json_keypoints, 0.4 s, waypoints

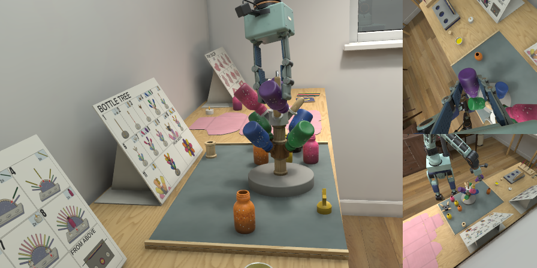R 424 401 283, -19 33 -92, 98 3 -19, 43. Base. Camera 58 1218 458, 55 -79 -28, -83 -55 -8
{"arm": {"points": [446.5, 361.4, 393.7, 393.3, 400.4, 288.6, 454.9, 402.5, 277.0]}, "base": [0.0, 0.0, 0.000]}

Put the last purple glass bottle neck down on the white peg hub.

{"arm": {"points": [453.5, 322.5, 408.3, 411.1, 366.8, 301.8, 461.2, 383.1, 301.7]}}
